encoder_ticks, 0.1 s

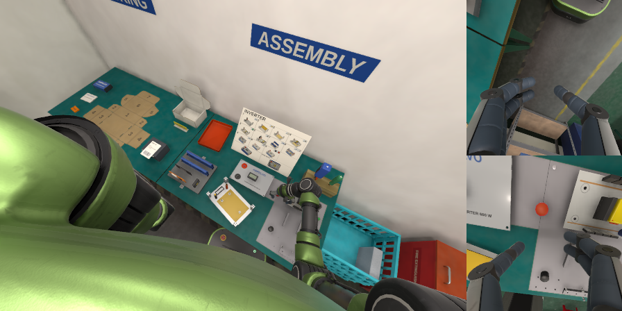R joints -4 -4 86 41 -86 83, 419 -125 85, 0 1 -100, 11 -99 -1, 62, tips 0 -40 146, 12 39 147, -12 39 147. L joints 75 10 81 -37 -108 -68, 125 635 150, 0 0 -100, -97 -23 0, 29, tips 0 24 145, 12 -22 146, -12 -22 146. Torso joints 810. Base. Camera 93 26 1015, 45 17 -87, 36 -93 0
2006,2006,3023,2509,1073,2993,62,0,-40,146,12,39,147,-12,39,147,2905,2161,2969,1631,816,1269,29,0,24,145,12,-22,146,-12,-22,146,810,0,0,2048

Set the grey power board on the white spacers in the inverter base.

2121,2033,2995,2502,1060,2973,62,0,-40,145,12,39,147,-12,39,147,2905,2161,2969,1631,816,1269,30,0,24,146,12,-23,146,-12,-23,146,810,0,0,2048
